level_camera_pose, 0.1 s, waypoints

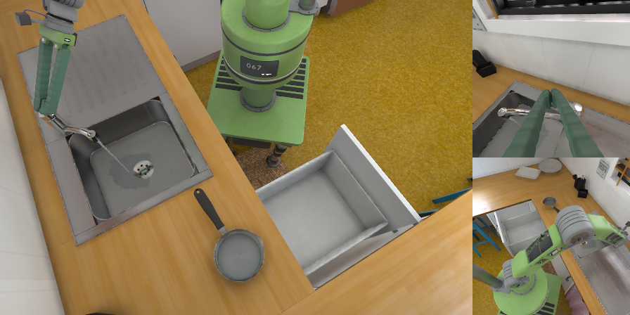R -553 683 461, -38 64 -67, -87 0 49, 0. Camera 1788, -1 92 40, 100 1 0
R362671365462564433413500549000

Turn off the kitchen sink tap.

R365678363463565433413500549000
